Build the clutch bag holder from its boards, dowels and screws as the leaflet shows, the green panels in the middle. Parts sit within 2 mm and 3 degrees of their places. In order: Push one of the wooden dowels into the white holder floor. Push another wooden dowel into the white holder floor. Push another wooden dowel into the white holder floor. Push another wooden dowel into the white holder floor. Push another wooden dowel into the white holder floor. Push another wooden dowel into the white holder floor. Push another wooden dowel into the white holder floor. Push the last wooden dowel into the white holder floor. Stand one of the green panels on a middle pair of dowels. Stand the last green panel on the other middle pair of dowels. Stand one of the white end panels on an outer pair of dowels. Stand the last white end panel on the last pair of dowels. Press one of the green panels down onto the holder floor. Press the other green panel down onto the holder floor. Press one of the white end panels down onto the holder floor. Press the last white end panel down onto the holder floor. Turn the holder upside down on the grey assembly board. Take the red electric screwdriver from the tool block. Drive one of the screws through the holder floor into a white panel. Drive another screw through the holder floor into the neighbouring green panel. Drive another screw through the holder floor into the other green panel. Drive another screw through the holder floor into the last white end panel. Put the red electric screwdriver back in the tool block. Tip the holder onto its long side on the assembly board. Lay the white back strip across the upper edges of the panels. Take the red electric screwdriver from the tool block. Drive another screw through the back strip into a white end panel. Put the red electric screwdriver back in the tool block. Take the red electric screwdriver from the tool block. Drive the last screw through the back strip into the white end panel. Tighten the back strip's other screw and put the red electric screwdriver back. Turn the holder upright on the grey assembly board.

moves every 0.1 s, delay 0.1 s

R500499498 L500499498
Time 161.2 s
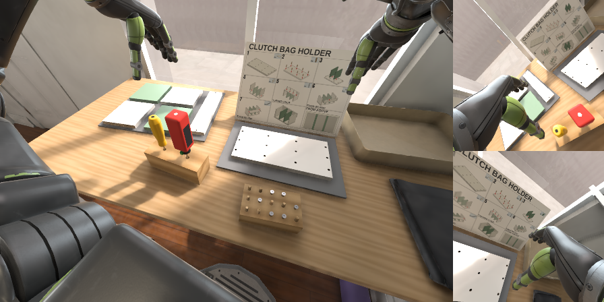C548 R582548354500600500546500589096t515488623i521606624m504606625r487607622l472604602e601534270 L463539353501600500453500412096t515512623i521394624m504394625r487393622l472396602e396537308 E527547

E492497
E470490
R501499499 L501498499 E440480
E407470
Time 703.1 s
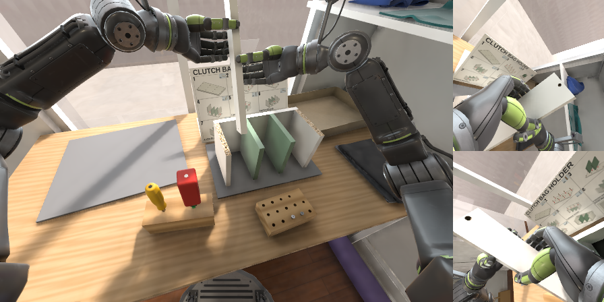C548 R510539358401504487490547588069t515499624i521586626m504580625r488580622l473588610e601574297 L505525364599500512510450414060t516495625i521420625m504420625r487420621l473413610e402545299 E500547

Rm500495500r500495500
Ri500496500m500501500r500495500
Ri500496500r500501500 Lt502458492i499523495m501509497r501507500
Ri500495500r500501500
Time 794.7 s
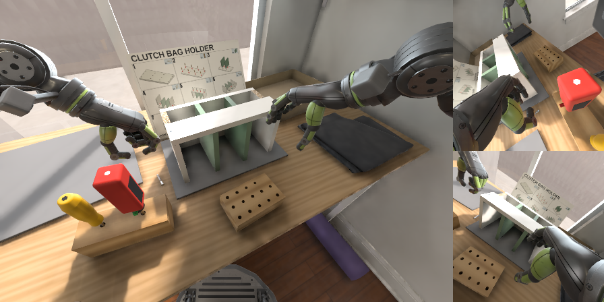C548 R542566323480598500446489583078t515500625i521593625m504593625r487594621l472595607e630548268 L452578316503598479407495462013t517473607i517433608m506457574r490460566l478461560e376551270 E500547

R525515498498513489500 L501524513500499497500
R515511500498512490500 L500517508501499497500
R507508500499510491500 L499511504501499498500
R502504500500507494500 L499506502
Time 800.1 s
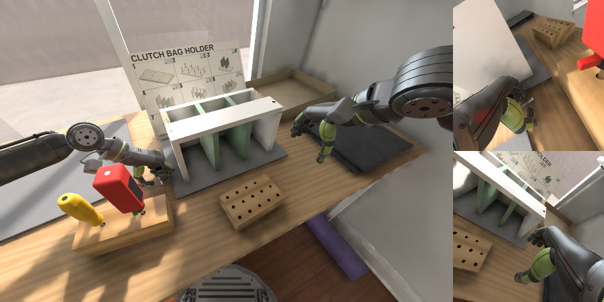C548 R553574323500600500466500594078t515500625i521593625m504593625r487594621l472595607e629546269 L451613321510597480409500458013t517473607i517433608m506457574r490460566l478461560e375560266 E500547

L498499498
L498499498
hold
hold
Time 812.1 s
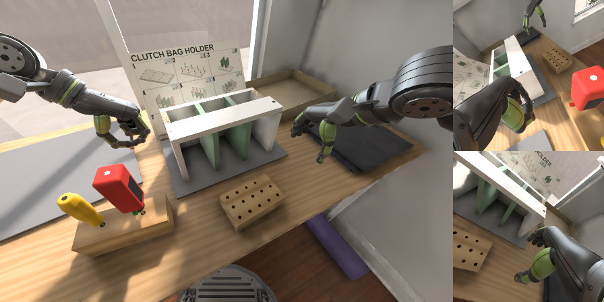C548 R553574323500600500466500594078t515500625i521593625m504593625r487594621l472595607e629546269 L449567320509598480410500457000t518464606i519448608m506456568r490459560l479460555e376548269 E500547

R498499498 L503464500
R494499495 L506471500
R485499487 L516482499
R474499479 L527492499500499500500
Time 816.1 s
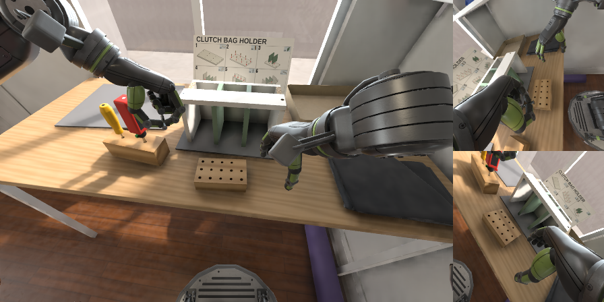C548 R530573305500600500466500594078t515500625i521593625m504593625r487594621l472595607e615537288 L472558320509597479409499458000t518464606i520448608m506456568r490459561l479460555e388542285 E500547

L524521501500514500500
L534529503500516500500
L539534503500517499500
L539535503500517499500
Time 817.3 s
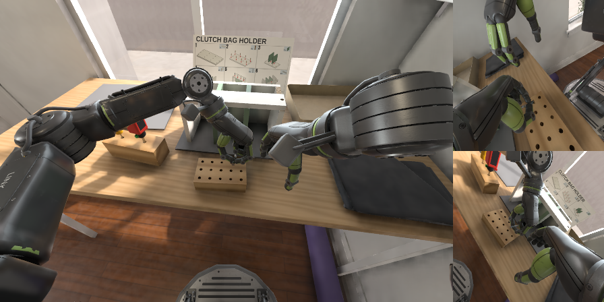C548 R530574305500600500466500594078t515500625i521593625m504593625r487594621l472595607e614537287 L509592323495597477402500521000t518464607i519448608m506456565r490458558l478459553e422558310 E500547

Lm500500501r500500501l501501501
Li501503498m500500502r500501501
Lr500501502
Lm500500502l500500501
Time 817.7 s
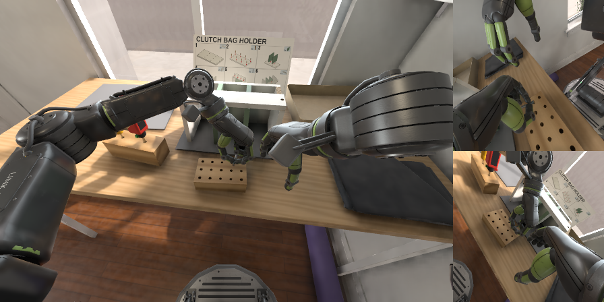C548 R530573305500600500466500594078t515500625i521593625m504593625r487594621l472595607e615537287 L509592323495597478402500521000t518464606i520448608m506456567r490459559l479460554e422558310 E500547

hold
L498499500
hold
L499499499
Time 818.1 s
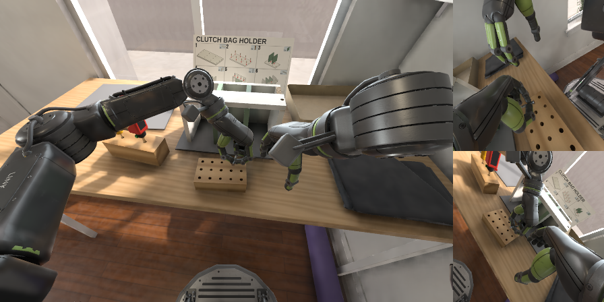C548 R530574305500600500466500594078t515500625i521593625m504593625r487594621l472595607e615537287 L509592324495597478402500521000t518464606i520448608m506456568r490459560l478460554e422558310 E500547

hold
hold
L501504496
L503510492
L503513491
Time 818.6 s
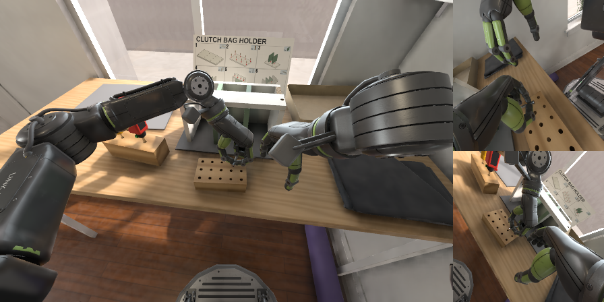C548 R530574305500600500466500594078t515500625i521593625m504593625r487594621l472595607e615537287 L510595322495597478402500521000t518464606i520448608m506456568r490459560l478460555e422559310 E500547

L503512493
L501511496
L500510498
L499506499
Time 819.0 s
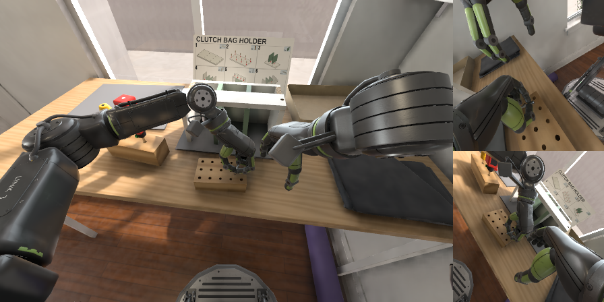C548 R530574305500600500466500594078t515500625i521593625m504593625r487594621l472595607e615537287 L511600320495597478402500521000t518464606i520448608m506456568r490459560l478460555e422562310 E500547

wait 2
L500499499
L500501499
L500502499
L499502499
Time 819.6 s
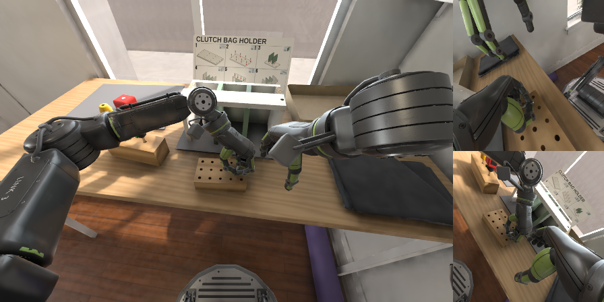C548 R530574305500600500466500594078t515500625i521593625m504593625r487594621l472595607e615537287 L511601320495597478402500521000t518464606i520448608m506456568r490459560l478460555e422563310 E500547

L499502499
L499502499
L500501499
L500501500
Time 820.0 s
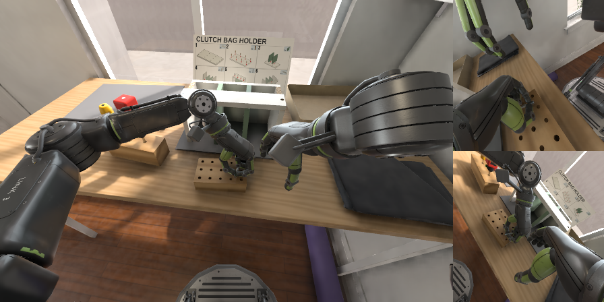C548 R530574305500600500466500594078t515500625i521593625m504593625r487594621l472595607e615537287 L511602320495597478402500521000t518464606i520448608m506456568r490459560l478460555e422563310 E500547

L499501500
L499501499
L499502499
L499499499
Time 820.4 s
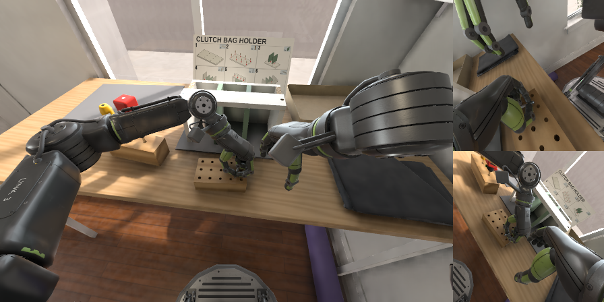C548 R530574305500600500466500594078t515500625i521593625m504593625r487594621l472595607e615537287 L511603321495597478402500521000t518464606i520448608m506456568r490459560l478460555e422564310 E500547

hold
hold
hold
hold
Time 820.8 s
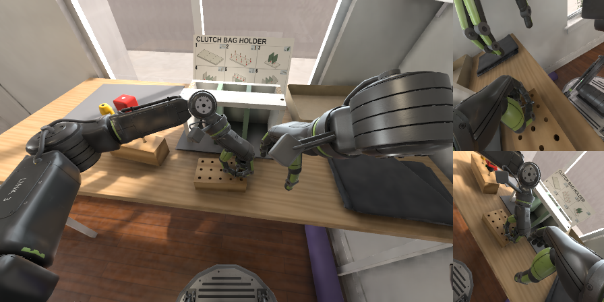C548 R530574305500600500466500594078t515500625i521593625m504593625r487594621l472595607e615537287 L511603320495597478402500521000t518464606i520448608m506456568r490459560l478460555e422564310 E500547

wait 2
Lt500499500i500501499
Lt500501500i500499500
Lt500503500i500498500
Lt500505501i500496500
Lt500504500
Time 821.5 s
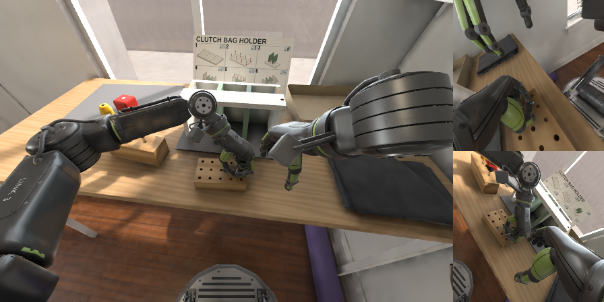C548 R530574305500600500466500594078t515500625i521593625m504593625r487594621l472595607e615537287 L511603320495597478402500521000t518466606i520446608m506456568r490459560l478460555e422564310 E500547

Lt500500499i499495500m500500502r500500502l500500502
Lt500497500i499496500m500501504r500501503l500501503
Lt500499500i499496500m500500505r500502503
Lt500502500i499496500m500500504r500501503l501501503
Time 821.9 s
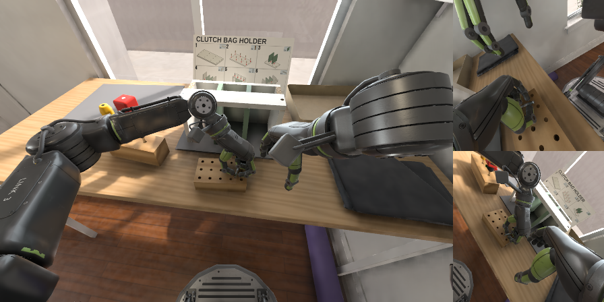C548 R530574305500600500466500594078t515500625i521593625m504593625r487594621l472595607e615537287 L511603320495597478402500521003t518466606i519441608m506457571r490459563l478460557e422564310 E500547

hold
hold
Lr500500501
L500498499
L500496499
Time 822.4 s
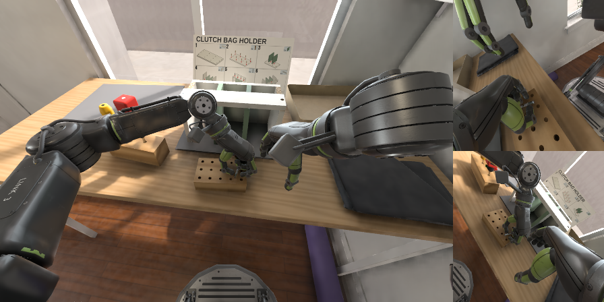C548 R530574305500600500466500594078t515500625i521593625m504593625r487594621l472595607e615537287 L511603320495597478402500521007t518469606i518437608m506456574r491460566l479461559e422564310 E500547

L499493499
L499491499
L499488500
L500484499
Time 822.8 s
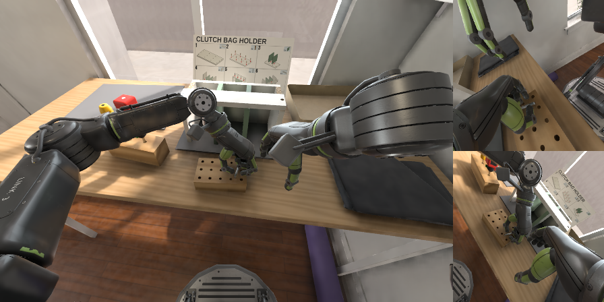C548 R530574305500600500466500594078t515500625i521593625m504593625r487594621l472595607e615537287 L511600320495597478402500521007t518469606i518437608m506456574r491460566l479461559e422562310 E500547

L500486499
hold
hold
L499499499
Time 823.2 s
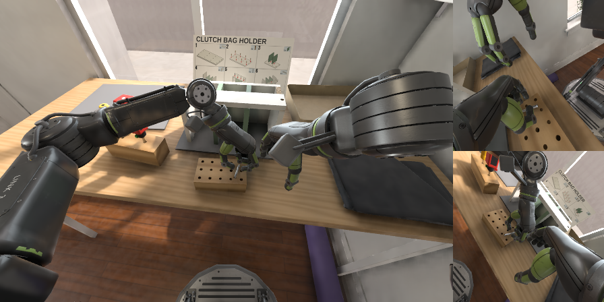C548 R530574305500600500466500594078t515500625i521593625m504593625r487594621l472595607e615537287 L511596320495597478402500521007t518469606i518437608m506456574r491460566l479461559e422561310 E500547

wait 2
Rt500498500i499502500m500493499r500498500
Rt500494500i497507500m501473490r500479497l501491503
Rt500491499i495510499m501459472r501453477l504464499
Rt500491498i495509498m502462459r502454457l507446478
Rt500494499m501480465r505472455l506459454
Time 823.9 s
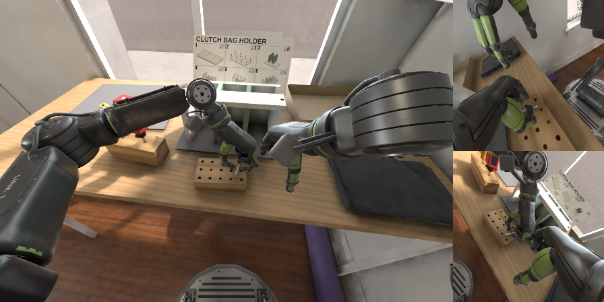C548 R530574305500600500466500594072t515493624i517603625m505556605r486556607l473566610e615537287 L511596320495597478402500521007t518469606i518437608m506456574r491460566l479461559e422561310 E500547

Rt500496499m501494482r502492473l503484458
Rm501498493r500499491l500500479
Rm500500495r500500498l500502492
Rm500500496r500500495
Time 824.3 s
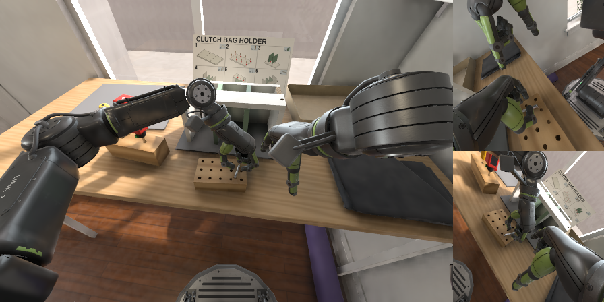C548 R530573305500600500466500594072t515487623i515606624m506544578r490540571l478538563e615537287 L511596320495597478402500521007t518469606i518437608m506456574r491460566l479461559e422561310 E500547

hold
hold
hold
hold
hold
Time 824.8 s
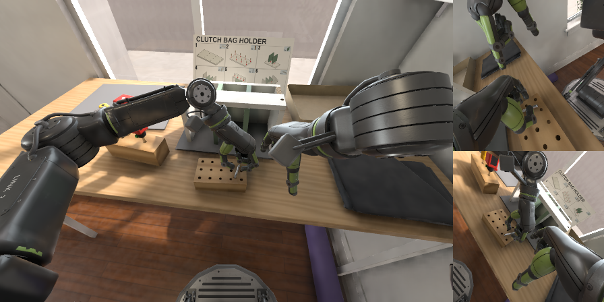C548 R530574305500600500466500594072t515487623i515606624m506544574r490540566l479539560e615537287 L511596320495597478402500521007t518469606i518437608m506456574r491460566l479461559e422561310 E500547

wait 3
L499489500
L499478500
L500471499
Rt500508502i500490502 L500469499e502482502
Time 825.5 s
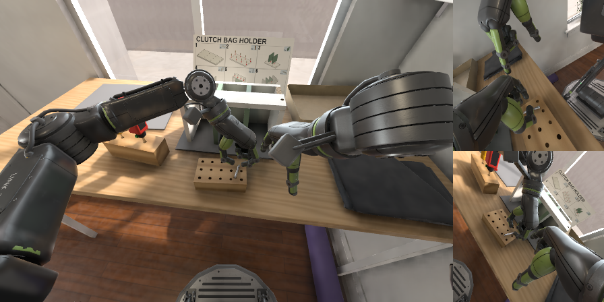C548 R530574305500600500466500594072t515487623i515606624m506544574r490540566l479539560e615537287 L511588320495597478402500521007t518469606i518437608m506456574r491460566l479461559e423557311 E500547

Rt500514501i500482498 L499465501501496499500
R499499499500499500500t500514501i500484496 L498462504501492497500
R499499499500496500500i500487486 L497459511502489496500
R499498499500494500500i501488485 L496457521503486496500
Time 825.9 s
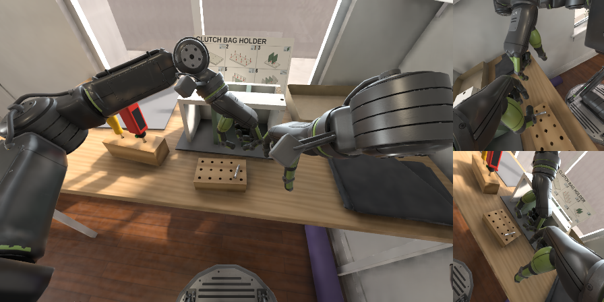C548 R530574305500600500464500593045t515504626i515584618m506544574r490540566l479539560e615538287 L510572323501598480401503510007t518469606i518437608m506456574r491460566l479461559e421549310 E500547

R500498500500493499500t500501497i502489489 L498460530503485496500e499477497
R500499500500491499500t500506493i501490496 L500465536503486496500
R500501501500488499500t500511485i501489500 L503471539504488496500
R500502502499486499500t500510484i500495500 L506476541505488496500
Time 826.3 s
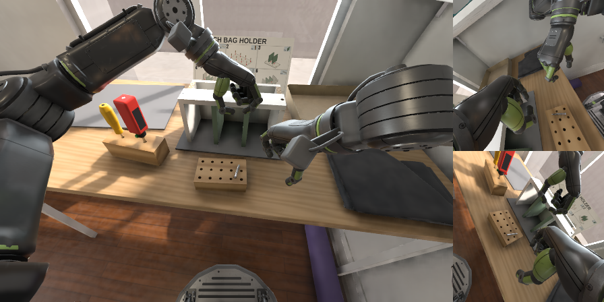C548 R530573306501600500453500588034t516508620i517571608m506544574r490540566l479539560e617539286 L511558336510598485401508492007t518469606i518437608m506456574r491460566l479461559e422542309 E500547

R500503503499484500500t501509489i501496500 L509480543505489496500
R500504504499483500500t501509496 L513484541505490496500
R499507505500483499500t501512499 L516489538505491496500e525491504
R498508506500482499500t500503499i500496498m500500499l500500499 L518492534505491496500
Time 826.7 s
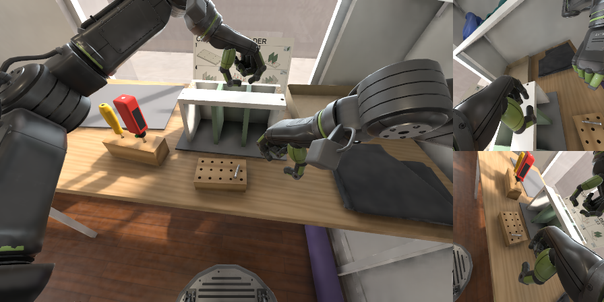C548 R530576308503600499431502572016t517524607i518566608m506544574r490540566l479539560e620545283 L517550357518598494404516475007t518469606i518437608m506456574r491460566l479461559e433536311 E500547

R496510507499482500500t501501500i500499500m500499500l501500500 L520496530505492496500
R494511509499483500500t501501500m500500501 L522498527505493495500
R491512510500483500500t501503500m500500501 L523500524505494495500
R488513511500482500500t500504499i500497499m500501500 L525502521505494495500
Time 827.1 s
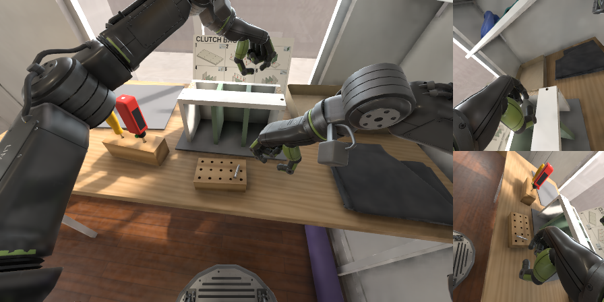C548 R528580311503600499416504554013t517526607i518565608m506543574r490540566l479539560e620549283 L526548369525597501408524467007t518469606i518437608m506456574r491460566l479461559e442536312 E500547

R483513512499482500500t500502500i499500500 L527504518506494495500
R477514513499483500500i500501500e482509521 L528507516506495494500
R469516513500484501500e476509523 L528511513506495492500
R465517513501487502500e473511524 L527513509507495492500e506509500
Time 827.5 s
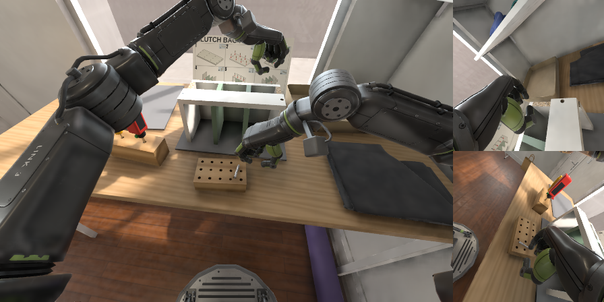C548 R518588318503600498404504527011t518529607i518565608m506544574r490540566l479539560e611555293 L540552378534593512415535462007t518469606i518437608m506456574r491460566l479461559e454540313 E500547

R471516508501493503500 L519512504506496493500e501513502
R481513504502498503500 L509510501505498493500e496516504
R491507501 L503506499
R497501499 L500501498
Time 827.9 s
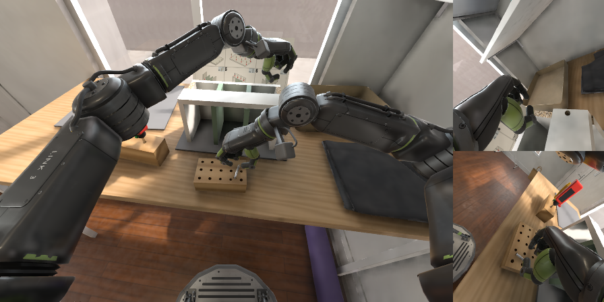C548 R510594321500600500402500520011t518529607i518565608m506544574r490540566l479539560e605558298 L546556380541589519420545461007t518469606i518437608m506456574r491460566l479461559e453544314 E500547

hold
hold
hold
hold
hold
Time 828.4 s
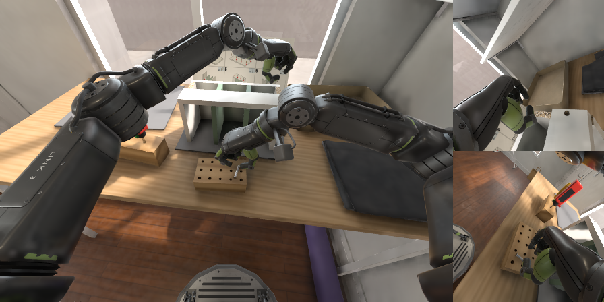C548 R509594321500600500402500521011t518529607i518565608m506544574r490540566l479539560e605559298 L546556380541589519420545461007t518469606i518437608m506456574r491460566l479461559e453544314 E500547

L499499498
R499499499
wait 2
R498504499
R498509499500501500500
R498511499
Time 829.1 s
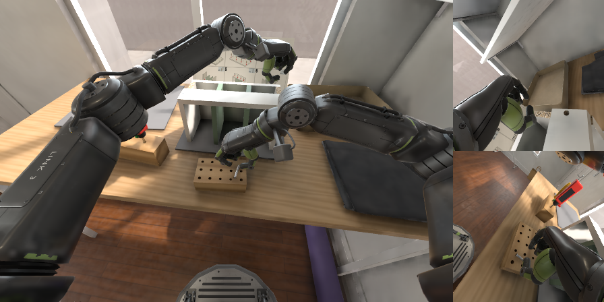C548 R509594321500600500402500521011t518529607i518565608m506544574r490540566l479539560e605559298 L546557380541589519420545461007t518469606i518437608m506456574r491460566l479461559e453544314 E500547

R499511499
R499511499500501500500
R499510499
R498505499
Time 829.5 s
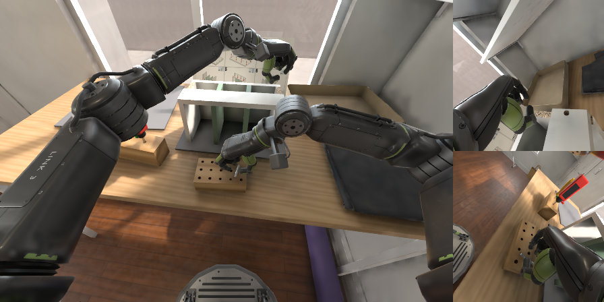C548 R509600321500600500402500522011t518529607i518565608m506544574r490540566l479539560e605562297 L546557380541589519420545461007t518469606i518437608m506456574r491460566l479461559e453544314 E500547

R499501499
hold
R499499499
hold
R499500499
R499501499
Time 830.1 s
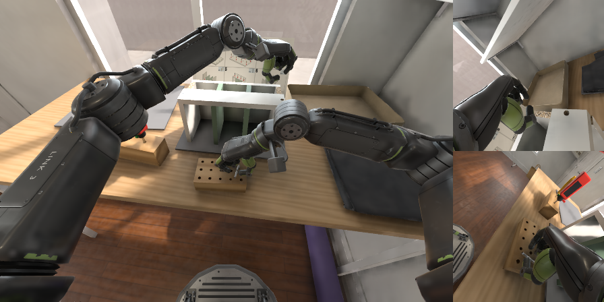C548 R509602321500600500403500522011t518529607i518565608m506544574r490540566l479539560e605563297 L546557380541589519420545461007t518469606i518437608m506456574r491460566l479461559e453544314 E500547

R499502499
R499502499
R499502499
R500502499
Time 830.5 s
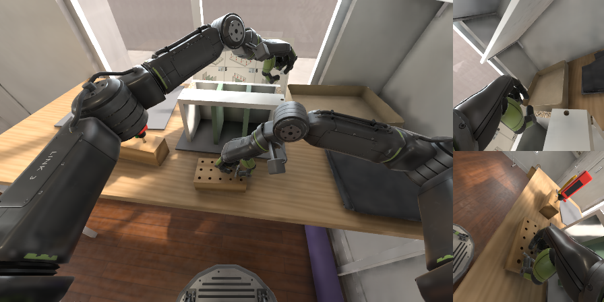C548 R509603321500600500403500522011t518529607i518565608m506544574r490540566l479539560e605564297 L546557380541589519420545461007t518469606i518437608m506456574r491460566l479461559e453544314 E500547

R500501499
R499501499
R499501499
R499502499
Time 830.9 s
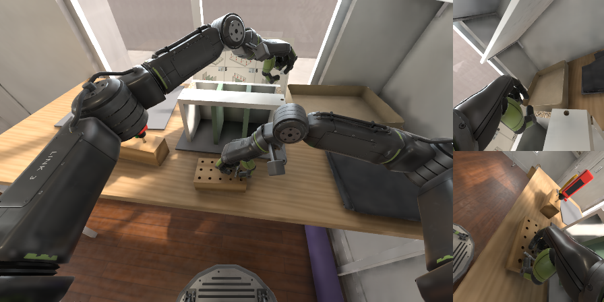C548 R509604321500600500403500522011t518529607i518565608m506544574r490540566l479539560e605564297 L546557380541589519420545461007t518469606i518437608m506456574r491460566l479461559e453544314 E500547

hold
R499499499
hold
hold
Ri499500501
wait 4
Rt500504500i500497500
Rt500505500i501495500
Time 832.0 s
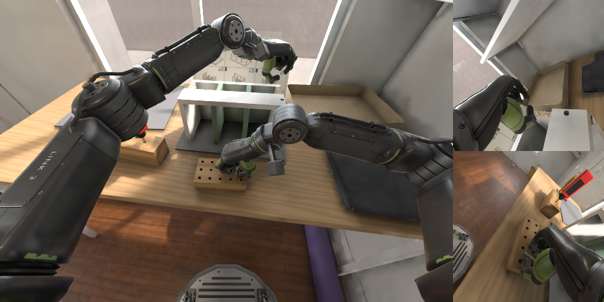C548 R509604321500600500403500522011t518529607i517565608m506544574r490540566l479539560e605564297 L546557380541589519420545461007t518469606i518437608m506456574r491460566l479461559e453544314 E500547

Ri501495500
R500500499t500503500i501495500
Ri500495500
Rt500502500i500495500
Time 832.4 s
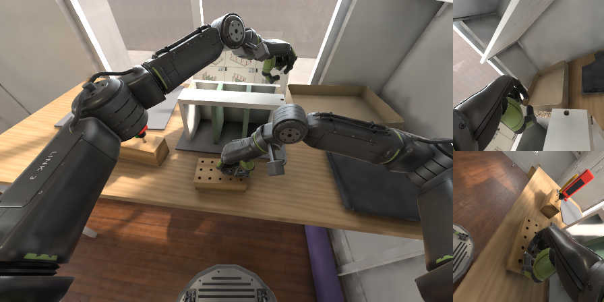C548 R509604321500600500403500523002t518534607i519558608m506544574r490540566l479539560e605564297 L546557380541589519420545461007t518469606i518437608m506456574r491460566l479461559e453544314 E500547

Rt500502499i500495500
Rt500503500i501495500
R499501499t500499500i500499500
Rt500501499i500499499m500500499r500501499l500500499
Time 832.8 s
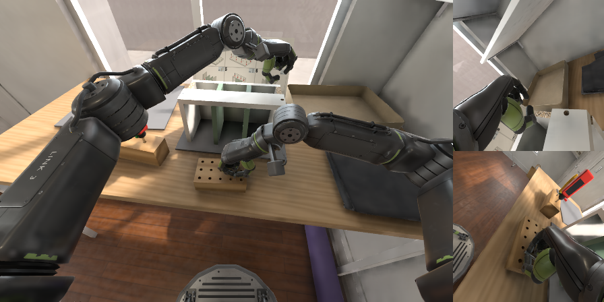C548 R509604321499600500403499523000t517536607i519554608m506544574r490540566l479539560e605564297 L546557380541589519420545461007t518469606i518437608m506456574r491460566l479461559e453544314 E500547

R499500499t500503497i500498498m500500497r500500497l500500497
hold
Ri501497499m500500497r500500497l500500497
Rt501503499m500500497r500500497
